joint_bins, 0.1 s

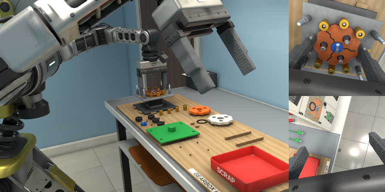R joints 126 70 -96 88 -110 102 -123, 470 -514 289, 37 -41 -83, -74 -67 0, 110. L joints 104 52 -101 105 99 -88 -21, 436 228 84, -1 0 -100, -96 -28 1, 86. Torso joints 304. Base. Camera 328 -906 378, 6 96 -27, 99 -8 -8

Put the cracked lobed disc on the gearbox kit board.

128 128 128 128 128 128 128 255 128 128 128 128 128 128 128 200 128 128 128 128
